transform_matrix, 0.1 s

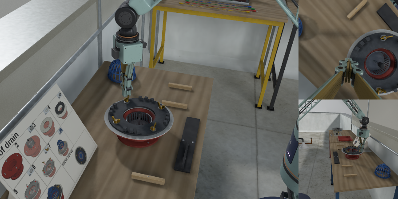R 861 53 132, 0 0 -100, -63 78 0, 0. Base. Camera 517 1266 931, 16 -82 -55, -97 -23 5
matrix: -0.777 -0.629 -0.002 0.861 -0.629 0.777 -0.003 0.053 0.003 -0.001 -1.000 0.132; gripper: 0.000
base: 0.000 0.000 0.000

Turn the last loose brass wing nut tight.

matrix: -0.788 -0.616 -0.002 0.829 -0.616 0.788 -0.003 0.058 0.003 -0.001 -1.000 0.132
